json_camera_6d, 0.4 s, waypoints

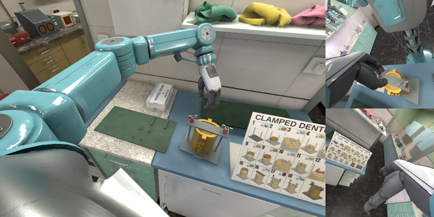R 505 210 -87, 0 72 70, 64 -54 55, 96, tips 15 -12 123, 21 106 124, 4 106 125. L 157 -22 530, 0 71 70, -40 -64 65, 22, tips 15 -28 124, 23 -65 125, 6 -66 126. Base. Head 40 44. Camera 638, 0 -72 -70
{"right": {"position": [0.505, 0.210, -0.087], "rotation": [-0.771, -0.444, 0.457, 0.637, -0.536, 0.554], "gripper": 0.096, "thumb": [0.015, -0.012, 0.123], "index": [0.021, 0.106, 0.124], "middle": [0.004, 0.106, 0.125]}, "left": {"position": [0.157, -0.022, 0.530], "rotation": [-0.915, 0.285, -0.286, -0.403, -0.639, 0.655], "gripper": 0.022, "thumb": [0.015, -0.028, 0.124], "index": [0.023, -0.065, 0.125], "middle": [0.006, -0.066, 0.126]}, "base": [0.000, 0.000, 0.000], "head": [0.699, 0.769]}

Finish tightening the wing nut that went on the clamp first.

{"right": {"position": [0.505, 0.210, -0.087], "rotation": [-0.771, -0.443, 0.458, 0.637, -0.536, 0.554], "gripper": 0.096, "thumb": [0.015, -0.012, 0.123], "index": [0.021, 0.106, 0.124], "middle": [0.004, 0.106, 0.125]}, "left": {"position": [0.189, -0.025, 0.508], "rotation": [-0.624, 0.544, -0.561, -0.782, -0.434, 0.448], "gripper": 0.022, "thumb": [0.015, -0.027, 0.124], "index": [0.023, -0.065, 0.125], "middle": [0.006, -0.066, 0.126]}, "base": [0.000, 0.000, 0.000], "head": [0.699, 0.769]}
